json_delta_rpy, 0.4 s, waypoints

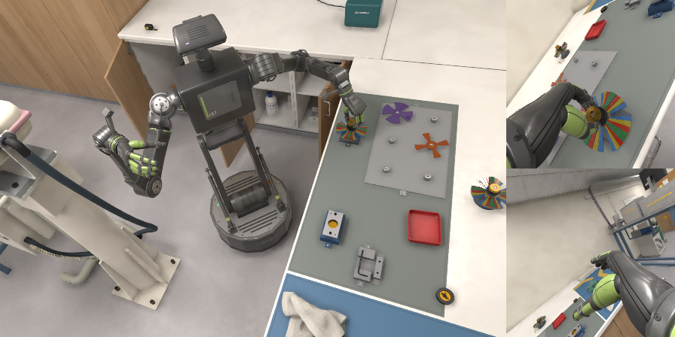R 415 -273 503, 40 89 -22, 89 -32 34, 96, tips 15 -12 123, 21 106 124, 4 106 125, -13 107 122, -28 104 102. L 275 513 86, 0 1 -100, -96 -28 0, 25, tips 15 -25 125, 24 -65 125, 6 -64 125, -10 -43 56, -22 -42 51. Base. Camera 1195 -154 1280, -60 12 -79, 38 91 -15

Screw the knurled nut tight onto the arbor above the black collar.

{"right": {"position": {"x": -0.6, "y": -0.2, "z": 0.2}, "rotation": {"roll": 0.0, "pitch": 0.1, "yaw": 0.0}}, "left": {"position": {"x": 11.5, "y": 2.3, "z": -2.4}, "rotation": {"roll": 0.2, "pitch": 0.4, "yaw": 0.1}, "grip": 0.31, "thumb": {"thumb_x": -0.1, "thumb_y": 3.7, "thumb_z": 0.0}, "index": {"index_x": 0.2, "index_y": -3.1, "index_z": 0.0}, "middle": {"middle_x": 0.0, "middle_y": -3.1, "middle_z": 0.1}, "ring": {"ring_x": 0.0, "ring_y": 0.4, "ring_z": 0.1}, "little": {"little_x": 0.6, "little_y": 0.7, "little_z": 0.6}}, "base": {"forward": 0.1, "left": 0.0, "turn_left": 0.0}}
